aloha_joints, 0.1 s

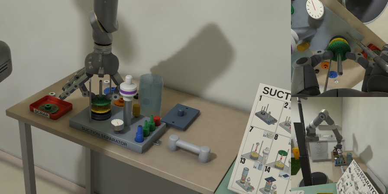R joints 67 56 41 116 -75 41 -96, 453 -232 99, -1 3 -100, -25 97 4, 34, tips 0 -30 158, 30 125 157, 0 27 160, -30 124 157. Torso joints 929. Base. Camera -741 -644 782, 86 18 -47, 24 -97 6
[1.162, 0.979, 0.710, 2.032, -1.311, 0.720, -1.670, 0.22, 0.000, -0.030, 0.158, 0.030, 0.125, 0.157, 0.000, 0.027, 0.160, -0.030, 0.124, 0.157, 0.929, 0.000, 0.000, 0.000]

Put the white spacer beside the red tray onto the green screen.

[1.173, 0.958, 0.727, 2.042, -1.294, 0.732, -1.686, 0.23, 0.000, -0.030, 0.158, 0.030, 0.125, 0.157, 0.000, 0.027, 0.160, -0.030, 0.124, 0.157, 0.929, 0.000, 0.000, 0.000]
